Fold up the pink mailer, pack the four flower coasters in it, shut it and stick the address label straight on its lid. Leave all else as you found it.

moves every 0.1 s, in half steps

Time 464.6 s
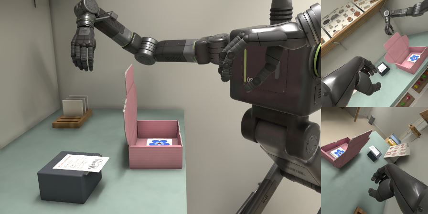C516 R434536509500600504509504400022t515528624i521566625m504565625r487566622l472568609e484527564 L540526390461591516584542465030t515476624i521431625m504431625r488430622l473428609e649521358

R439550566502506505500
R441548569501506507500
R445546571501504507500
R450546575502504510500
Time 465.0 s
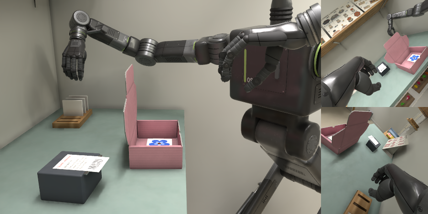C516 R420548524496600504505504400022t515528624i521566625m504565625r487566622l472568609e485528564 L540526390461591516584542465030t515476624i521431625m504431625r488430622l473428609e649521358

R453546577503506513500
R459542580502506514500
R463542584502504514500
R468542589503504517500
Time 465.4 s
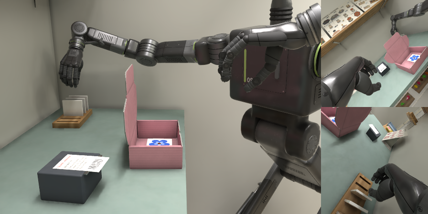C516 R410558542487599505501506400022t515528624i521566625m504565625r487566622l472568609e485529565 L540526390461591516584542465030t515476624i521431625m504431625r488430622l473428609e649521358

R471538586501504521500
R483524558502504514500
R496508522
R502498501501500503500
